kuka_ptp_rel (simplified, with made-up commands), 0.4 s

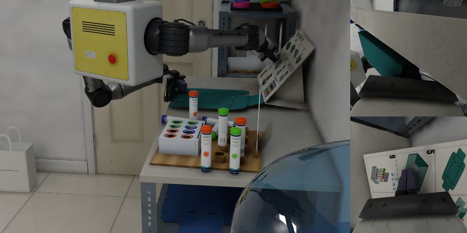R joints 84 17 -98 44 47 -48 0, 833 -233 1005, 74 -22 -64, 43 -57 70, 0. L joints 21 14 -27 91 101 -82 105, 444 14 911, -28 -95 -15, 96 -29 1, 0. Torso joints 360. Base. Camera -1294 -1208 1528, 76 56 -34, 59 -81 0

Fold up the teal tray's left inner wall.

R: PTP_REL {A1 -0.01, A2 0.10, A3 0.01, A4 0.12, A5 -0.04, A6 -0.01, A7 0.03}
R: GRIP(5.0)
